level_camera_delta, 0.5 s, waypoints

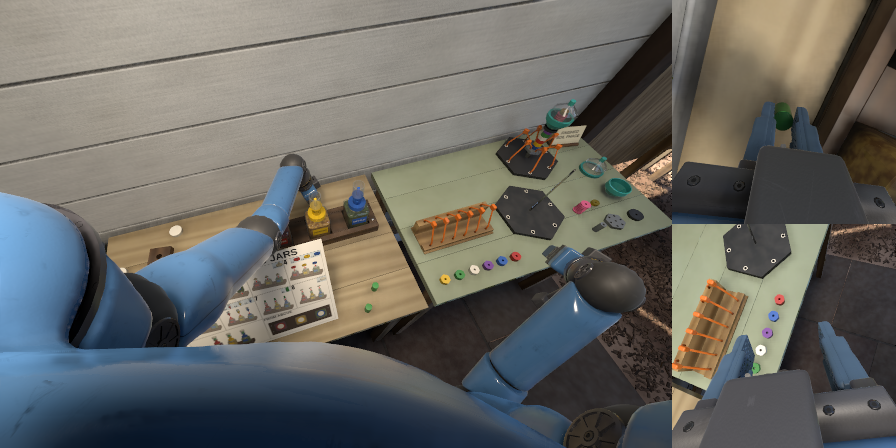R 515 571 235, 46 74 48, 71 1 -70, 68. L -81 842 596, 22 97 11, 48 -1 -88, 20. Base. Camera 887, 0 86 51, 100 0 0

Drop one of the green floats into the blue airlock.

R500500500500500500501 L570330474500469500495 B500500500
